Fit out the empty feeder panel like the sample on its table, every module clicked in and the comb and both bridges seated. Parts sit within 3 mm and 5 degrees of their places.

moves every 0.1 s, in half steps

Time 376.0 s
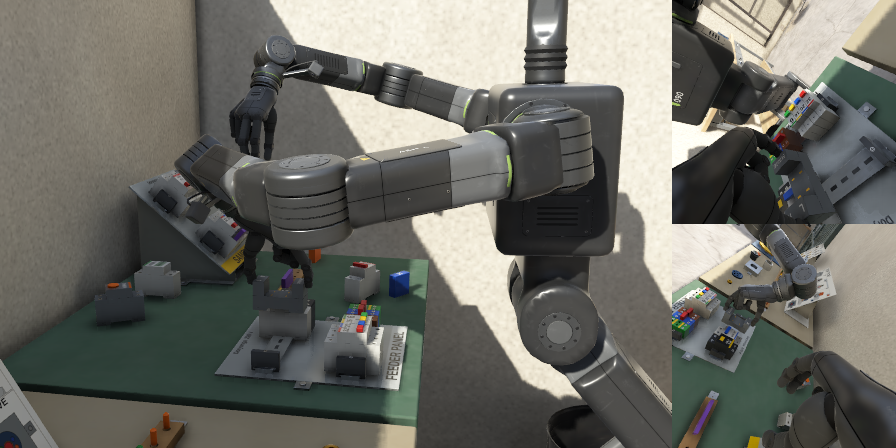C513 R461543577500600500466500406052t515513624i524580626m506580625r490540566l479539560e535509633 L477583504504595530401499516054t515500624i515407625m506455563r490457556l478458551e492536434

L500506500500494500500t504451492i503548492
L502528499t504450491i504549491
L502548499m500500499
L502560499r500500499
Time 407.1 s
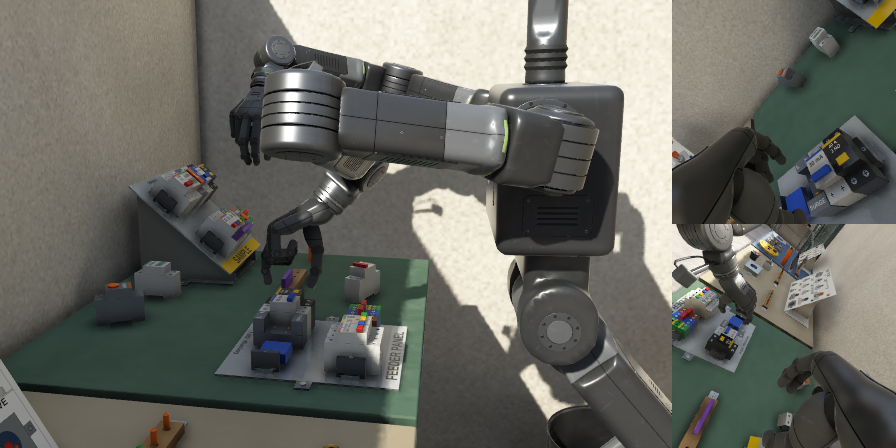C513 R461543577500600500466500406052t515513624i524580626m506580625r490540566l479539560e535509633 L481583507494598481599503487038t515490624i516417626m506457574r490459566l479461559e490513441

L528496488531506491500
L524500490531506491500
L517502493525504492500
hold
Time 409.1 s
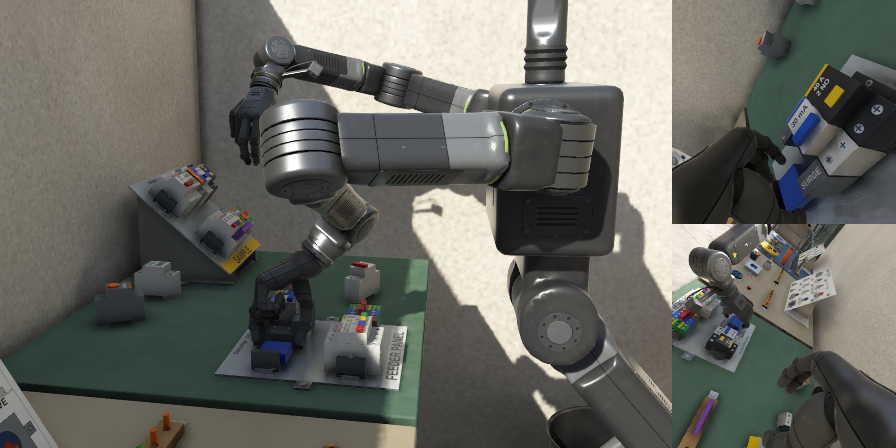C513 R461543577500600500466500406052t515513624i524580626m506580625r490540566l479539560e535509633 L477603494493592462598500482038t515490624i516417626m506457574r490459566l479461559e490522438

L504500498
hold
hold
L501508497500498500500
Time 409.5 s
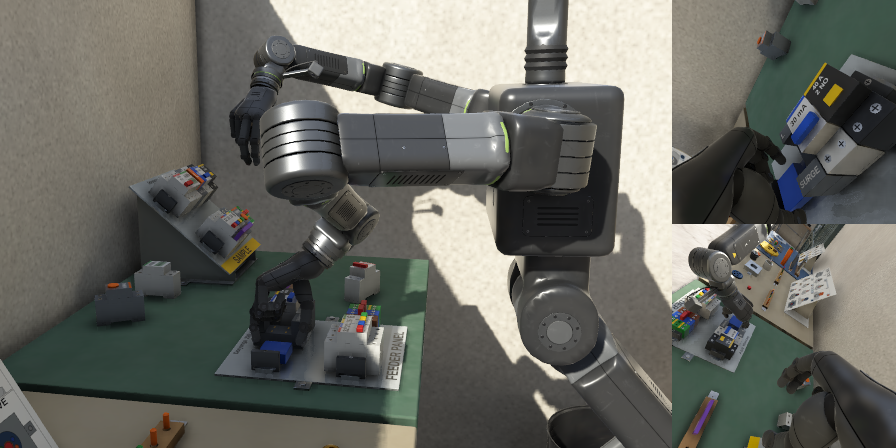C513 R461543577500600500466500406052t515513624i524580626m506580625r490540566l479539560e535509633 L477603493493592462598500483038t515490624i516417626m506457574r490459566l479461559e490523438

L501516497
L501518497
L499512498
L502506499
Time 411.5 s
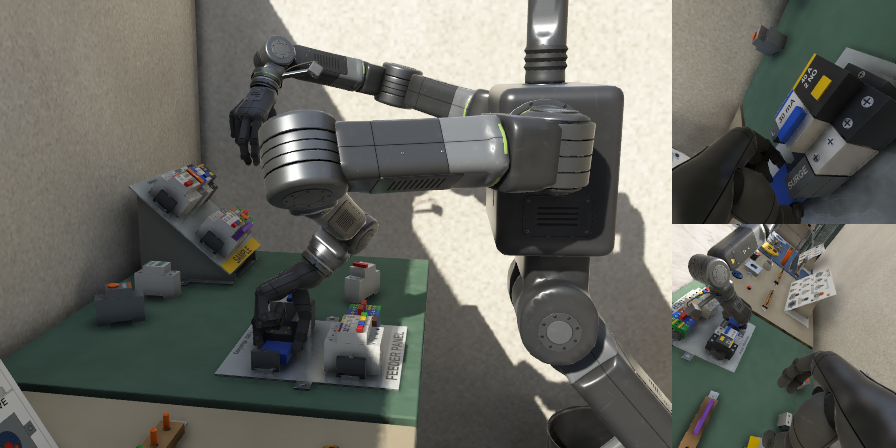C513 R461543577500600500466500406052t515513624i524580626m506580625r490540566l479539560e535509633 L476607493494592462599500483025t515482624i515428625m506457571r490459563l479460556e490525438

Lm500500497l501499498
Lm500500497r500500497l500500498
hold
Li501515497m500500497r500500497l500500498
hold
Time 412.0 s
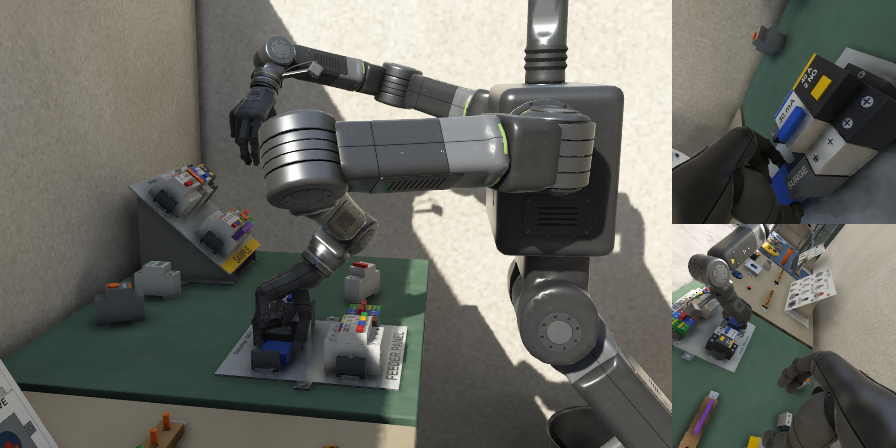C513 R461543577500600500466500406052t515513624i524580626m506580625r490540566l479539560e535509633 L476607493494592462599500483025t515482624i515427625m507457566r490460559l479460553e490525438

Lm500500497r500499498l500499498
L502484499
L501458497504500500500
L501440497514500498500m500499499r499499499l500499499e514460461
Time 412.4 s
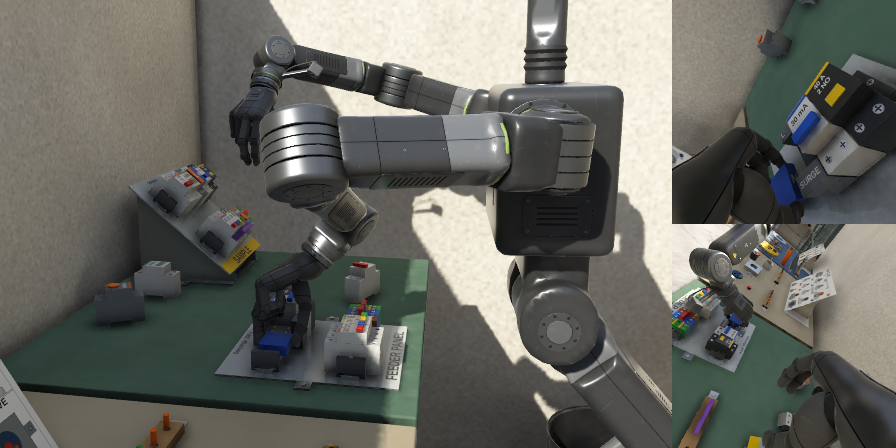C513 R461543577500600500466500406052t515513624i524580626m506580625r490540566l479539560e535509633 L476602493494593464599500483025t515482624i515427625m507457564r490459557l479459552e490523437

L501436497524500496500
L501442497533500495500
L501452497534500494500m500499499r500499499
L499462498534500494500
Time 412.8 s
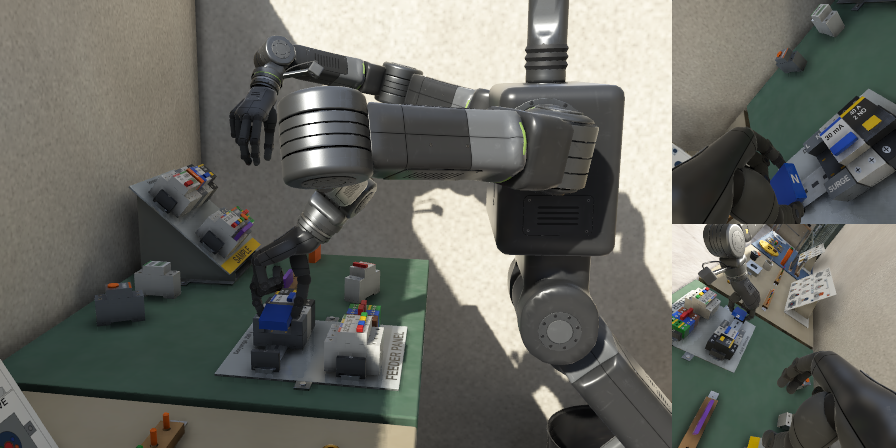C513 R461543577500600500466500406052t515513624i524580626m506580625r490540566l479539560e535509633 L477591494497599486599500483026t515482624i515427625m506455563r490458556l478458551e496518423

L499466498536500493500
L500470500536500493500
L500472500536498493500
L500478500535498491500e542508452
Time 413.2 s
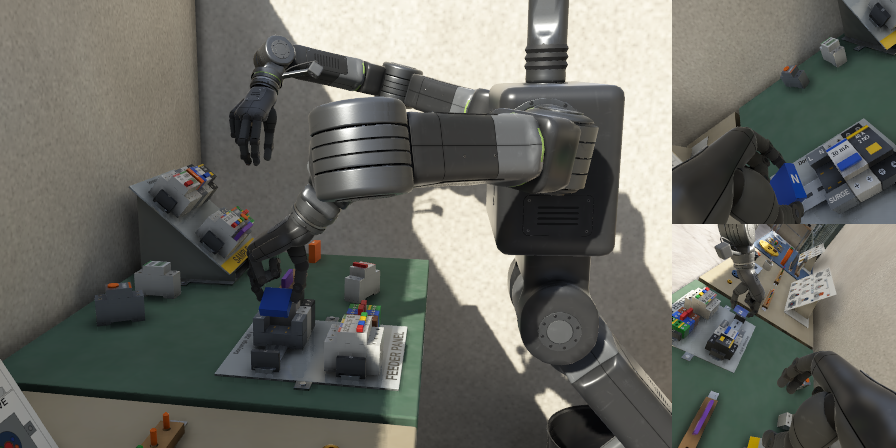C513 R461543577500600500466500406052t515513624i524580626m506580625r490540566l479539560e535509633 L476585495503599512599499484026t515482624i515427625m506455562r490457556l478458551e505519409

L499482503535498491500e541504452
L499486503535498491500
L500490504535498490500
L500490504535498490500
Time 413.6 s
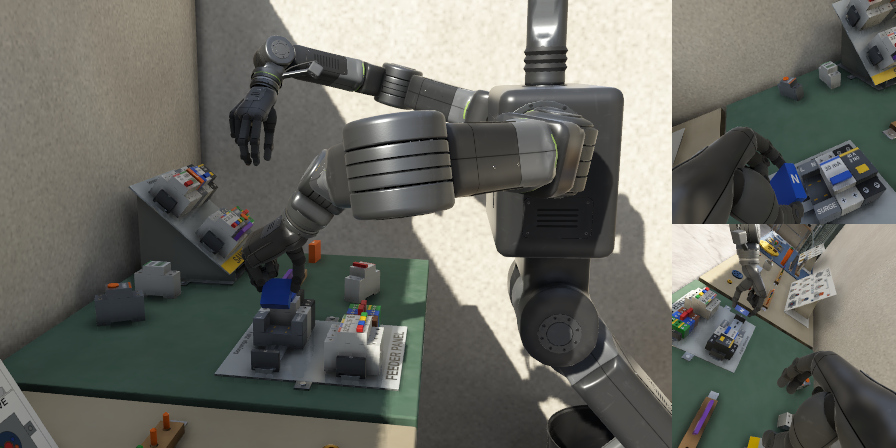C513 R461543577500600500466500406052t515513624i524580626m506580625r490540566l479539560e535509633 L476583497509593536599496485026t515482624i515427625m506455562r490457556l478458551e514521400

L500496504535496490500
L501498506535496490500
L501500508535496490500
L501502508535496490500
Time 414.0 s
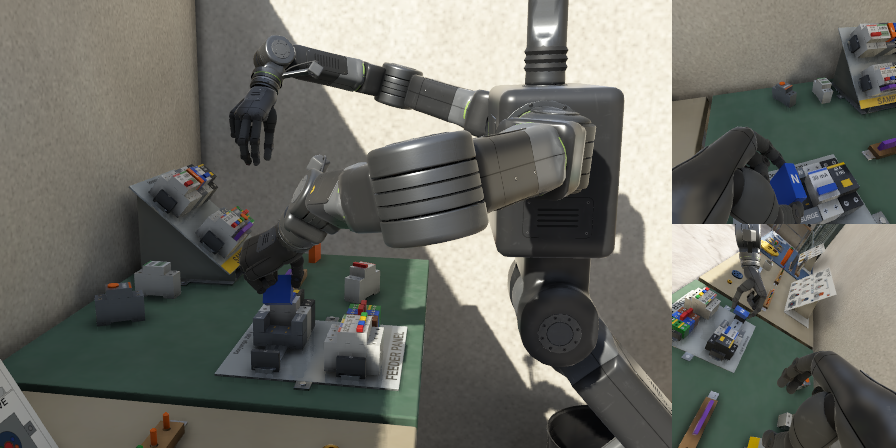C513 R461543577500600500466500406052t515513624i524580626m506580625r490540566l479539560e535509633 L476582499515580559599492486026t515482624i515427625m506455562r490457556l478458551e520525395

L501504506535496490500
L499506509535498490500
L500508511535498491500
L502510510534496492500
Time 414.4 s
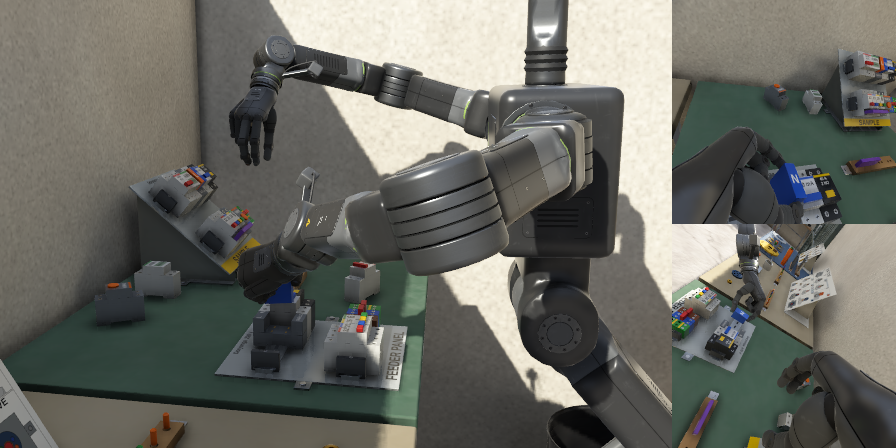C513 R461543577500600500466500406052t515513624i524580626m506580625r490540566l479539560e535509633 L476583502519561577598489485026t515482624i515427625m506455562r490457556l478458551e523530393

L502514510534496492500
L502516510534498494500
L503518512531498496500
L504514509523498497500
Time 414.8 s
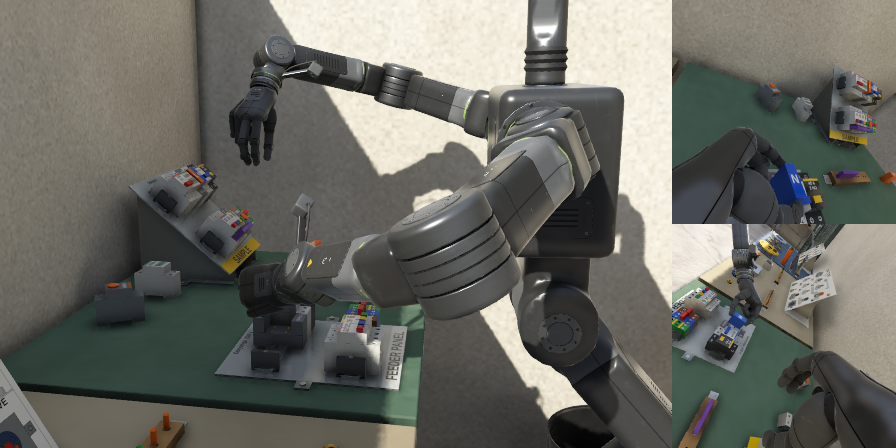C513 R461543577500600500466500406052t515513624i524580626m506580625r490540566l479539560e535509633 L476587504519541589598488484026t515482624i515427625m506455562r490457556l478458551e526540393

hold
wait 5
L503498501
hold
hold
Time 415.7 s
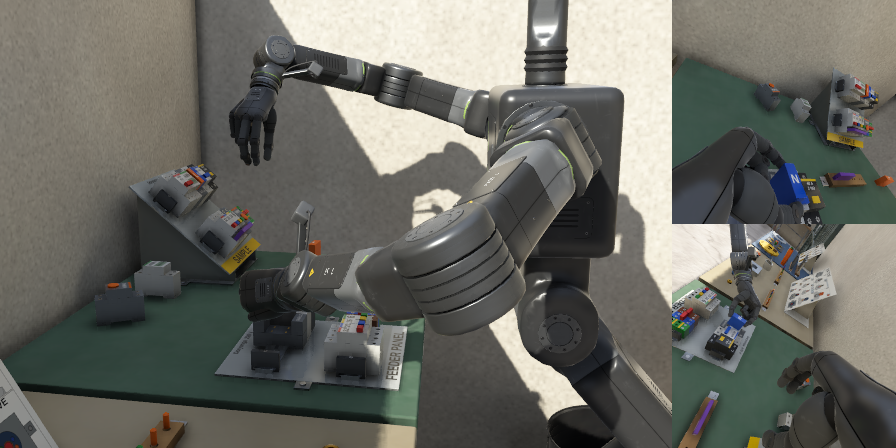C513 R461543577500600500466500406052t515513624i524580626m506580625r490540566l479539560e535509632 L476587505519539590598488484026t515482624i515427625m506455562r490457556l478458551e527543393

L501506506500502500500
L499514509500504500500
L499518507
L502514504
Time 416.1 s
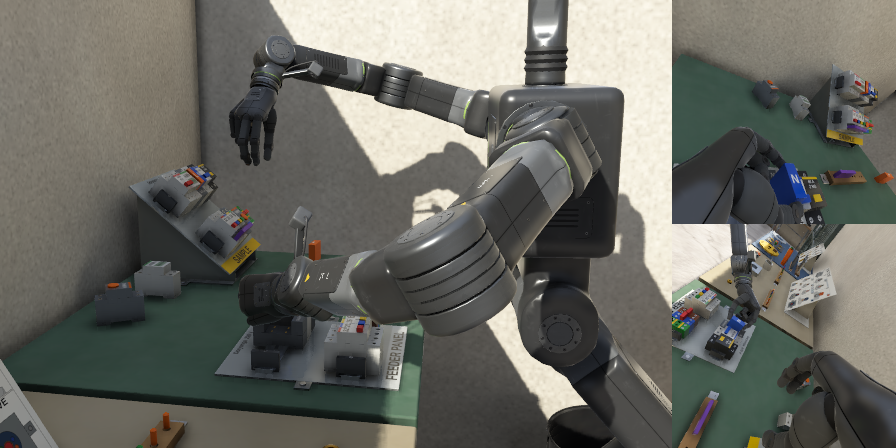C513 R461543577500600500466500406052t515513624i524580626m506580625r490540566l479539560e535509632 L476590506521539590598488483026t515482624i515427625m506455562r490457556l478458551e525544394

L499508503
L497502503499500503500
L502502504499500509500
L507504501503500516500
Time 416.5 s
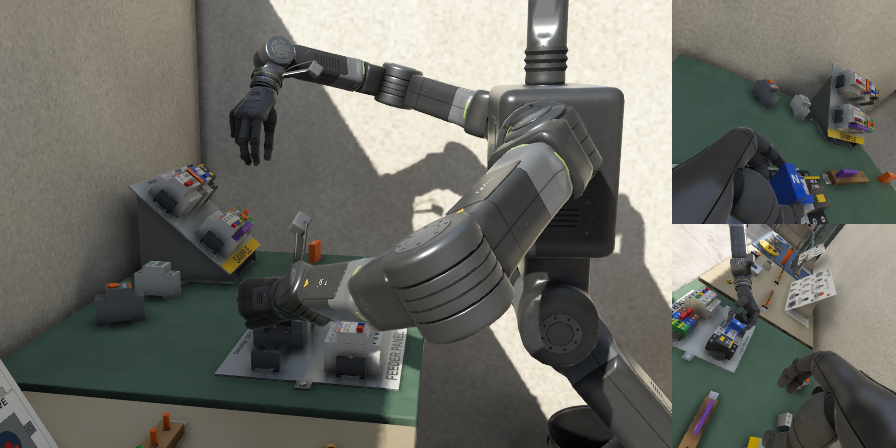C513 R461543577500600500466500406052t515513624i524580626m506580625r490540566l479539560e535509633 L475591507520539590598490482026t515482624i515428625m506455562r490457556l478458551e526547395

L508506499503500518500
L507506497504500514500
L504504500
L503500501
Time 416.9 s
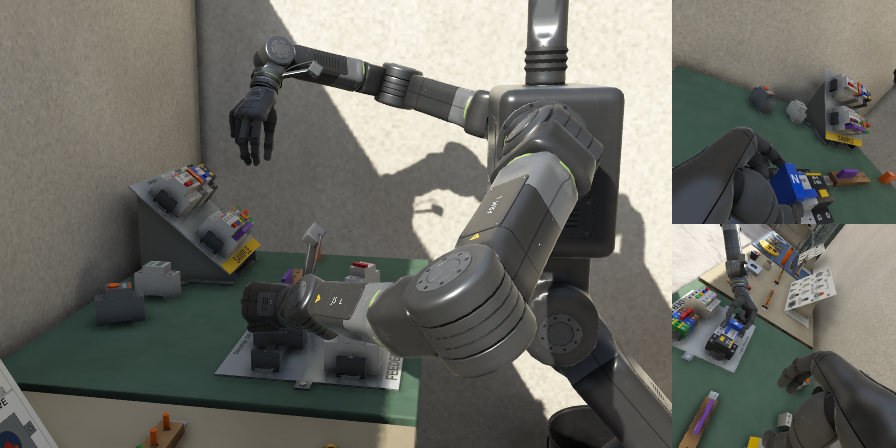C513 R461543577500600500466500406052t515513624i524580626m506580625r490540566l479539560e535509632 L476593507517539591598500482026t515482624i515428625m506455562r490457556l478458551e530554394

Lt500485497
hold
hold
L502504499
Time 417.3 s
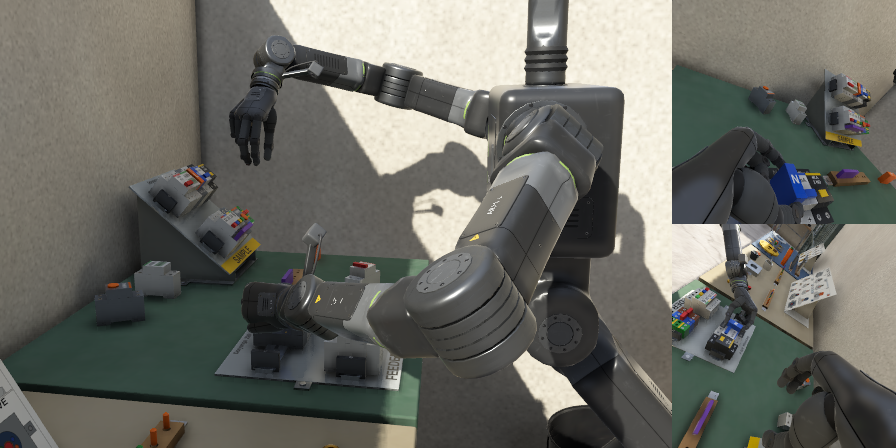C513 R461543577500600500466500406052t515513624i524580626m506580625r490540566l479539560e535509633 L476593507517539591598499482026t515482624i515428625m506455562r490457556l478458551e530554394

L502512499
L502516499
L502518499
L502520499
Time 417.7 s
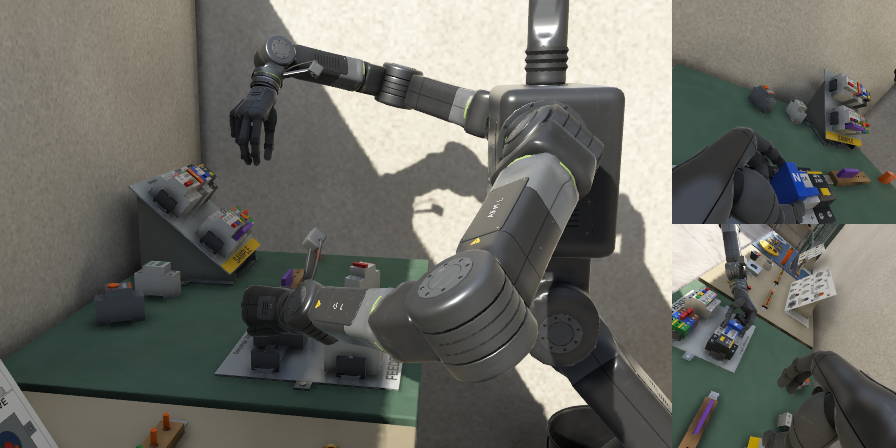C513 R462543577500600500466500406052t515513624i524580626m506580625r490540566l479539560e535509633 L476594507517538591598500482026t518482624i516427625m506455562r490457556l478458551e531555395

L502520499t496485498
hold
hold
L503504501t496489498i501512498
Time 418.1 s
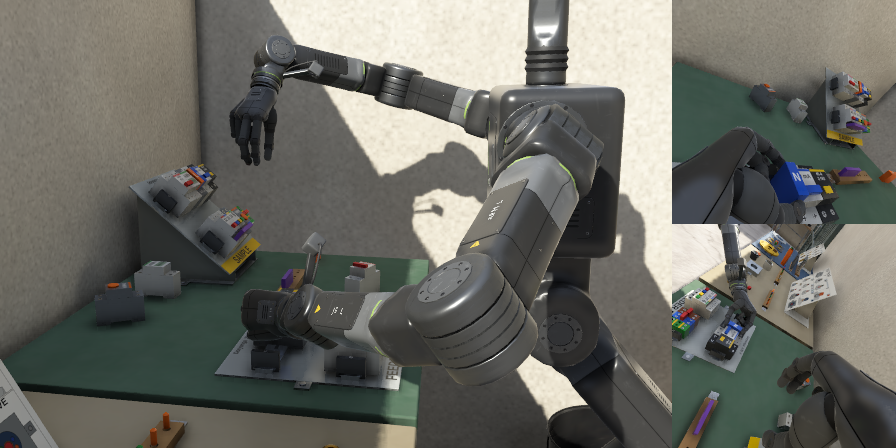C513 R462543577500600500466500406052t515513624i524580626m506580625r490540566l479539560e535509633 L476595507517538591598500482026t518481624i515427626m506455562r490457556l478458551e531556395

L503500501t499496499i501504499
Lt500501500i500499500
L503500501t500501500i500499500
Lt500502500i500499500
Lt500502500i500498500
Lt500506500i500493500m500501502r500501501l500501501
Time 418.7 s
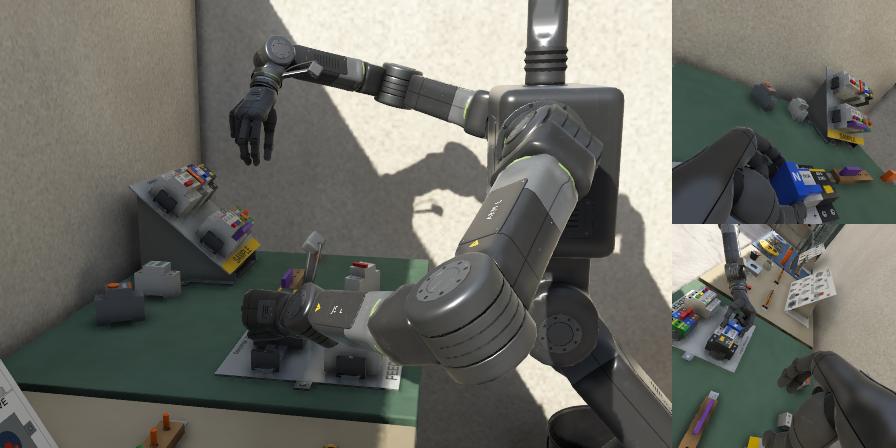C513 R461543577500600500466500406052t515513624i524580626m506580625r490540566l479539560e535509632 L476596507517539591598499482030t518484624i516424626m506455562r490457556l478458551e531556395

L502498499t499510500i500489500m500501506r500503503
Lt498507500r500502506l501502505
Lt498504500m500500506l501501504
Lt498501500m500500506r500500503l501502504
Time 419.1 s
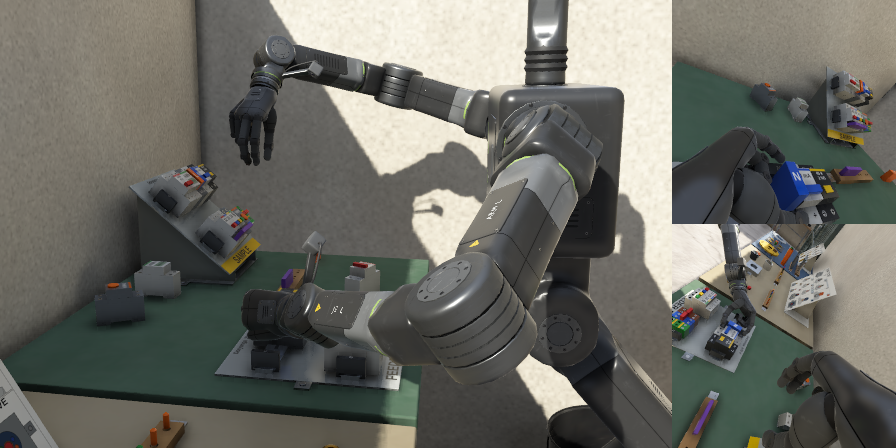C513 R461543577500600500466500406052t515513624i524580626m506580625r490540566l479539560e535509632 L476596507517539591598499482043t516493624i516414626m506456569r490460561l479460555e531556395

Lr500500502l501501503
Lm500500503r500500502
L504492498r500500502l500500502
L504480498499498503500r500500502
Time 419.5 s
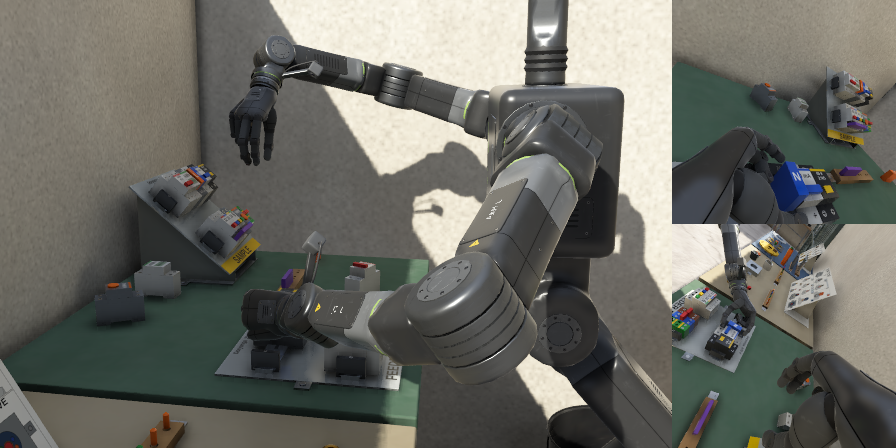C513 R461543577500600500466500406052t515513624i524580626m506580625r490540566l479539560e535509632 L476595506517539591598500482043t515493624i516414626m506456574r490460564l479462558e531555395

L503470497494498502500r500500502
L503466497486500504500l500499501
L501464497477500503500e475438493
L504464498469500504500e471432497
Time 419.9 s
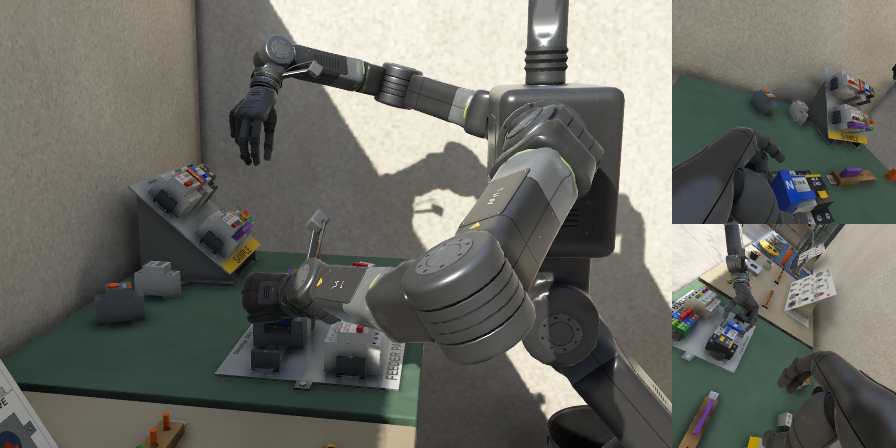C513 R461543577500600500466500406052t515513624i524580626m506580625r490540566l479539560e535509632 L476589506515548587599500483043t515493624i516414626m506456574r490460566l479461559e529548393

L504464500464500507500e470438502
L507468501462500507500e471452508
L510470504462500507500
L514476507461500506500
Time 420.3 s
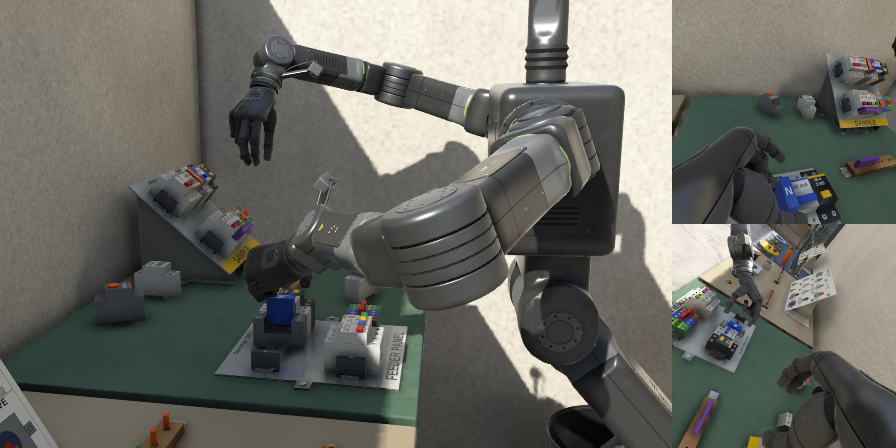C513 R461543577500600500466500406052t515513624i524580626m506580625r490540566l479539560e535509632 L477584505512569571599500484043t515493624i516414626m506456574r490460566l479461559e523537394

L517482508461500506500
L519486509461500506500
L521490508462500507500
L521494508462500507500
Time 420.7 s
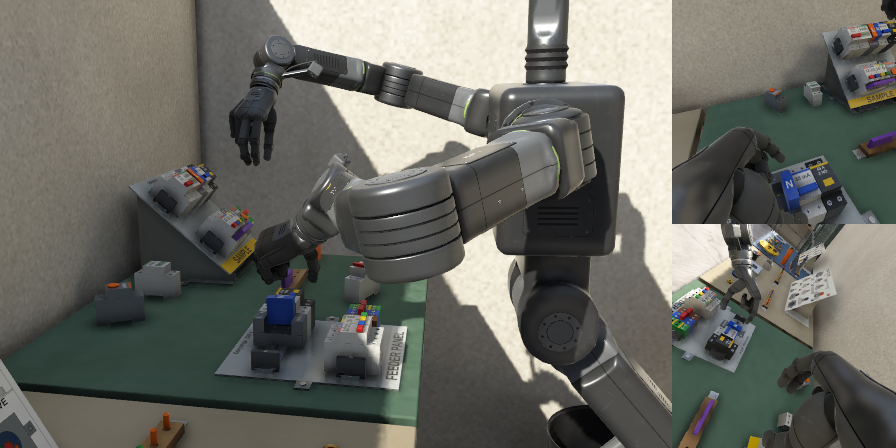C513 R461543577500600500466500406052t515513624i524580626m506580625r490540566l479539560e535509632 L480581506508587549599500484043t515493624i516414626m506456574r490460566l479461559e515534400

L520500507463500505500
L521502508463500505500e445482560
L518504507464498507500e445476565
L517504508462498507500e445480569
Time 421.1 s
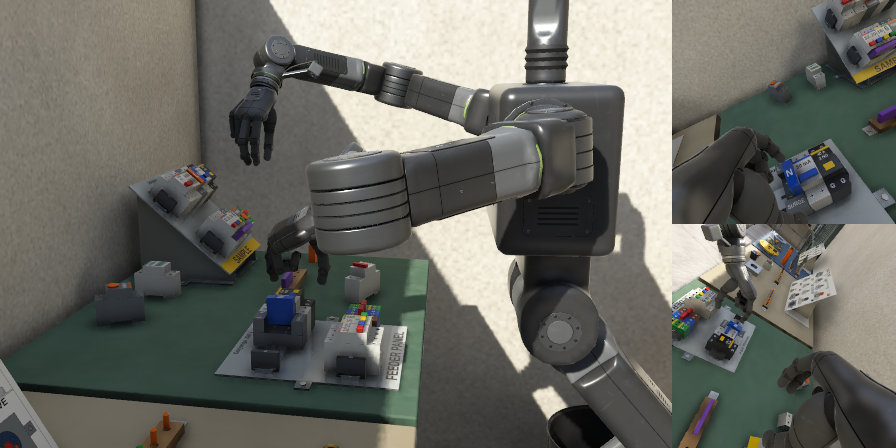C513 R461543577500600500466500406052t515513624i524580626m506580625r490540566l479539560e535509633 L484583507504597525599500484043t515493624i516414626m506456574r490460566l479461559e504530411

L511506506464500507500
L509506505467500505500
L506504504476500504500
L503502503487500501500
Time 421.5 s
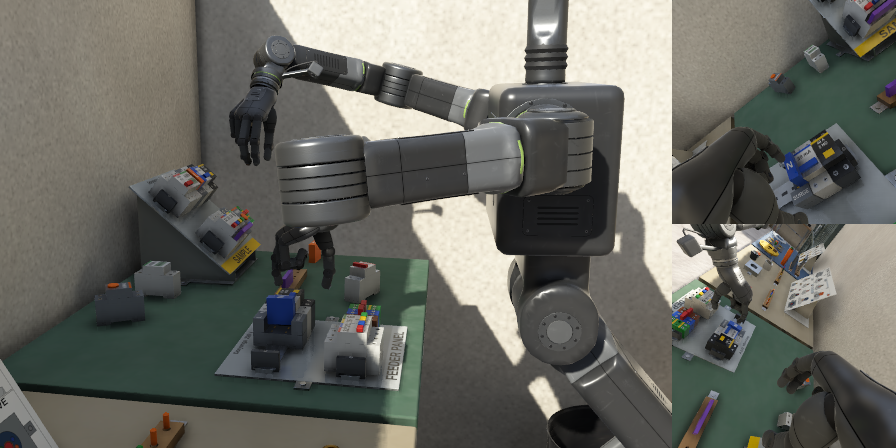C513 R461543577500600500466500406052t515513624i524580626m506580625r490540566l479539560e535509633 L486584507500600502599501484043t515493624i516414626m506456574r490460566l479461559e495528424

hold
hold
hold
hold
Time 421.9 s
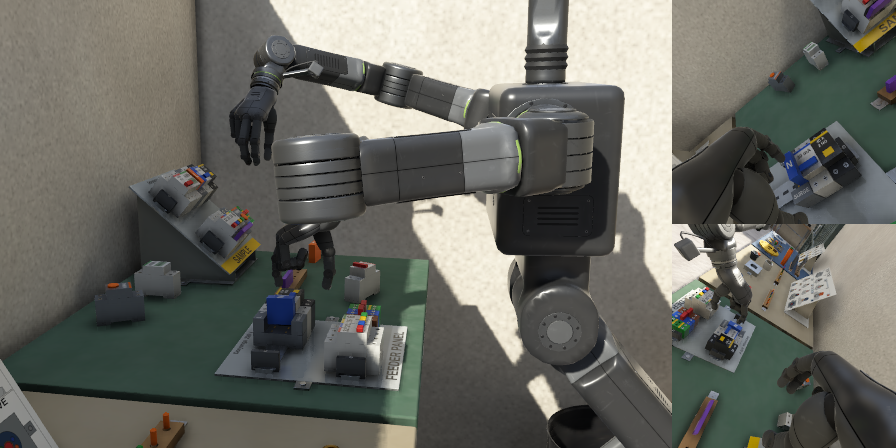C513 R461543577500600500466500406052t515513624i524580626m506580625r490540566l479539560e535509633 L486584507500600500599500484043t515493624i516414626m506456574r490460566l479461559e495528426

L499504498t500498500i500502500
L498512496t500496500i500504500
L500518496t500496500
L501520497t500496500i500504500
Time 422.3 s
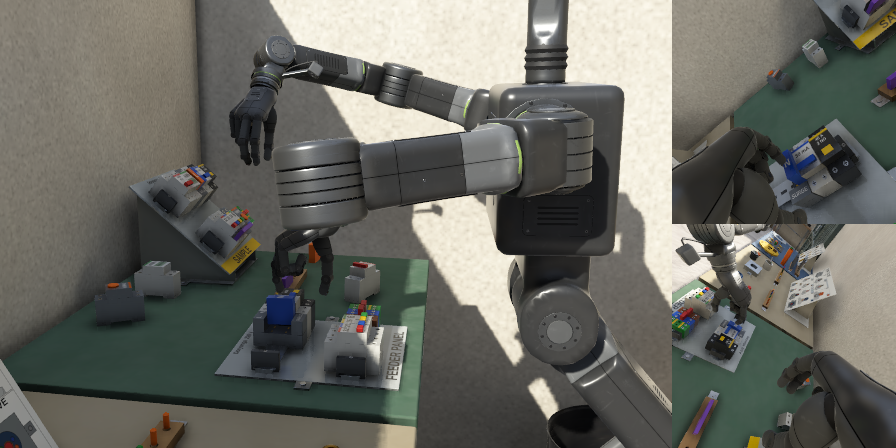C513 R461543577500600500466500406052t515513624i524580626m506580625r490540566l479539560e535509633 L485587507500600500599500484038t515490624i516417626m506456574r490460566l479461559e495530425

L501520497t500496500
L502522499i500504500
L504526498t500491499i500509499m500500498r500500498l500500498
L506534498t501486498i501515498m500500497r500500497l501500497
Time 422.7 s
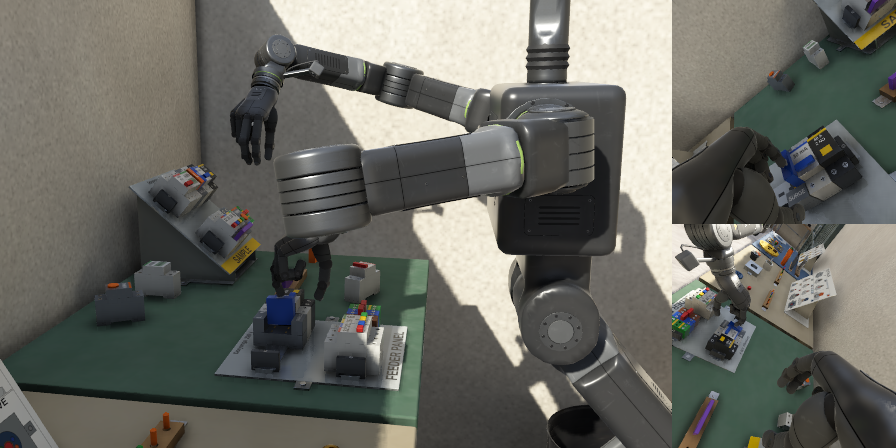C513 R462542577500600500466500406052t515513624i524580626m506580625r490540566l479539560e535509633 L484589507497600501599503484029t515482624i515422625m506456573r490460565l479461558e495532425

L507544495t500501500i500499500m500500501r500500501l500500501
L508548494i501497501r500500502l500500502e501516506
hold
Li501495503
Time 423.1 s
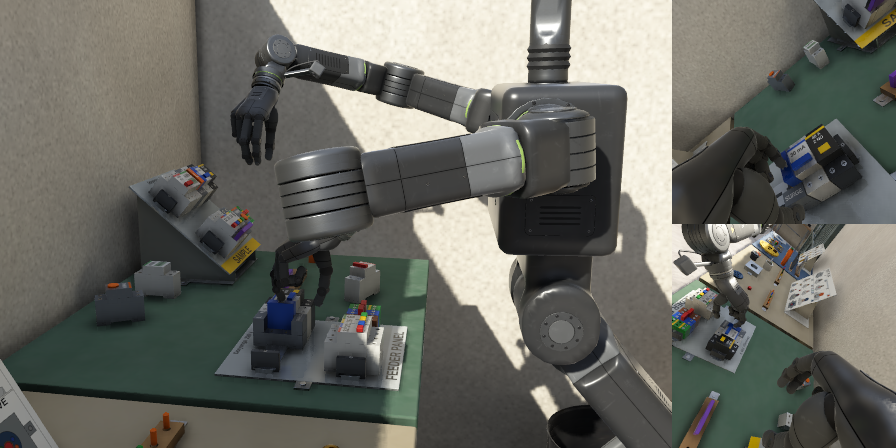C513 R462542577500600500466500406052t515513624i524580626m506580625r490540566l479539560e535509632 L485591507495600502599505485031t515485624i514423623m506456574r490460566l478461560e495533425

L507534495i501495503
Lt500501500i501495503
Li502494502
L503530497t500505500i502489502
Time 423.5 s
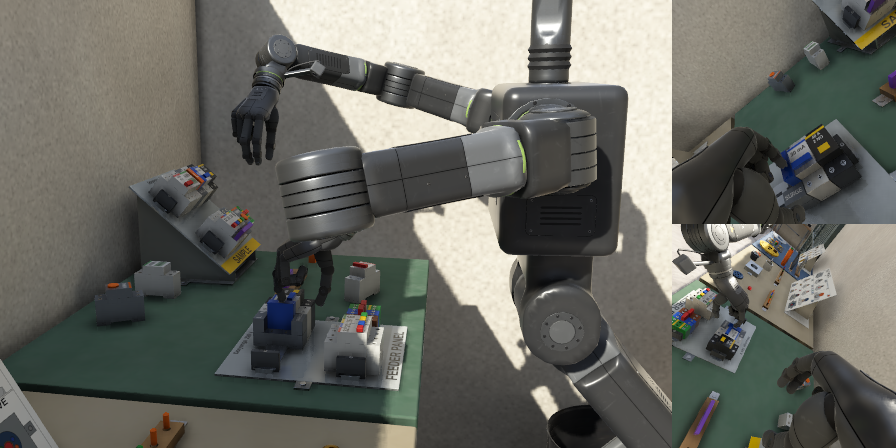C513 R462542577500600500466500406052t515513624i524580626m506580625r490540566l479539560e535509632 L485591507494600502599506485032t515486624i514422625m506456574r490460566l478461560e495533425

L503518497t500506500i503486501
L501504497i503485501
L499490498i502486500
L486476502499498494500i501489499
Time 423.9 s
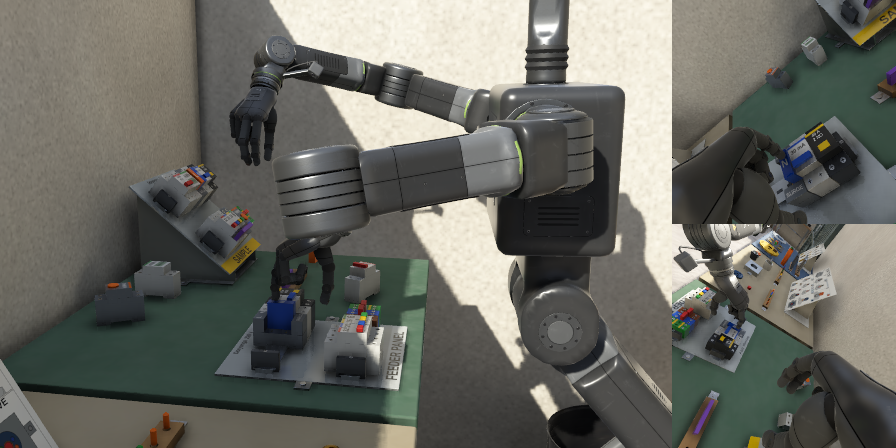C513 R461543577500600500466500406052t515513624i524580626m506580625r490540566l479539560e535509633 L485590507499600501599501484045t515492624i517408626m506456574r490460566l478461560e495532425

L469462509503494497500i499501499
L444468517506490498500i498507499
L413482526510484498500e491490519
L390494532513480499500i499504500e488498527
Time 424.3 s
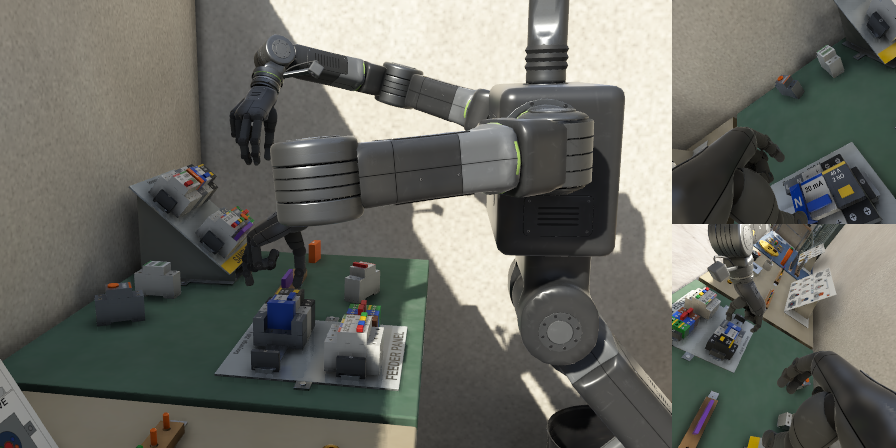C513 R462543577500600500466500406052t515513624i524580626m506580625r490540566l479539560e535509633 L471585511500600506600500494043t515492624i515413625m506456574r490460566l478461560e494529427

L382498535513478499500e485504537
L382500535513478501500i500501500e484510544
L384502534514480503500e484512548
L384504534512478503500e483514557
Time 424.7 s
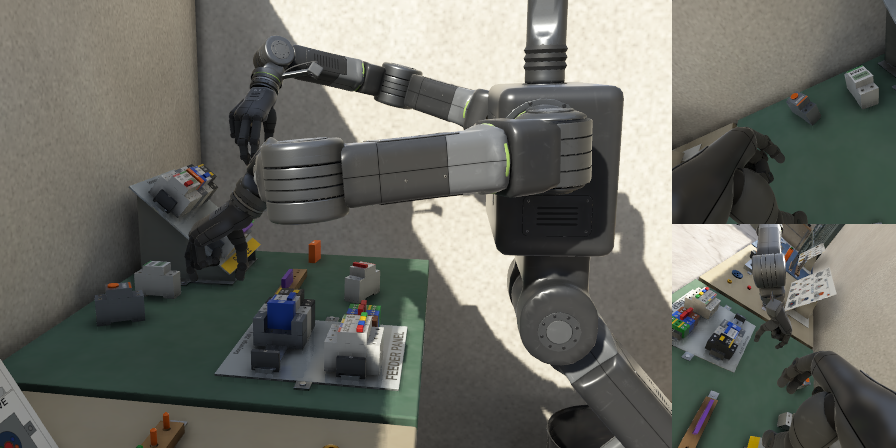C513 R461543577500600500466500406052t515513624i524580626m506580625r490540566l479539560e535509633 L445586519499599515600499509042t515492624i515414625m506456574r490460566l478461560e491530436

L384502534512478503500e484516565
L387504535513478505500e485514572
L383504537513478505500e489516581
L387504535513480505500e491514591
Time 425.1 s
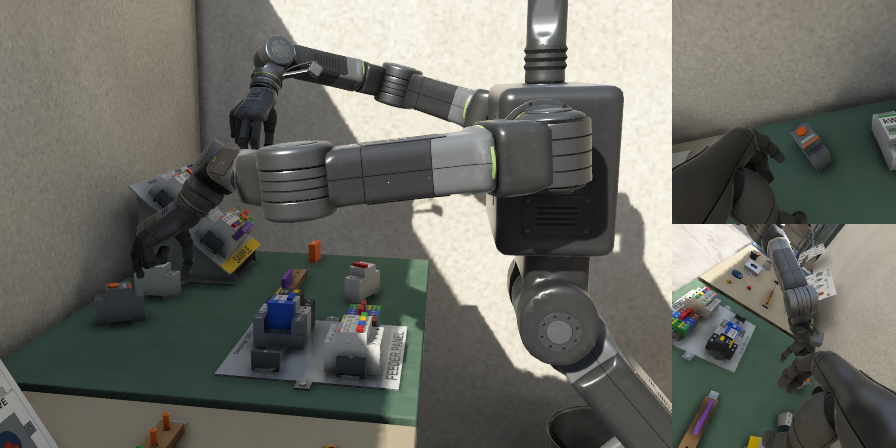C513 R461543577500600500466500406052t515513624i524580626m506580625r490540566l479539560e535509633 L420587527495597523597499524042t515492624i515414625m506456574r490460566l478461560e488533451

L392502533513480505500e496510599
L408508528511482506500
L431518521507486506500
L459520511504490505500
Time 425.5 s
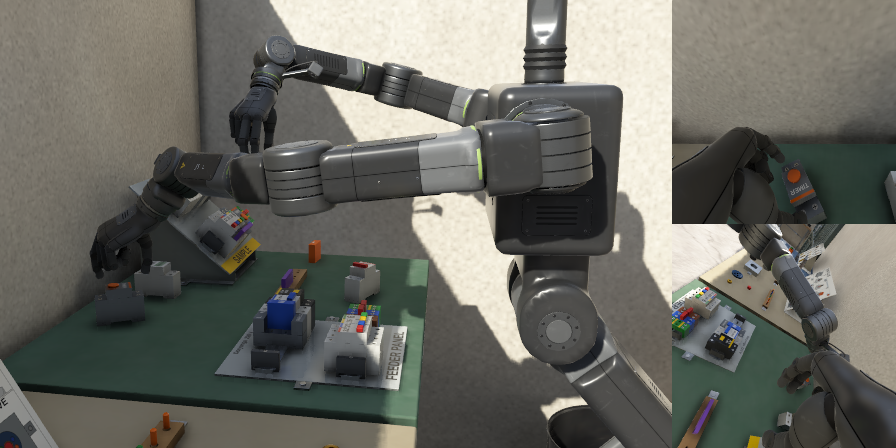C513 R461543577500600500466500406052t515513624i524580626m506580625r490540566l479539560e535509633 L402589533490595529594499535042t515492624i515414625m506456574r490460566l478461560e488535471

hold
L497502499
hold
hold
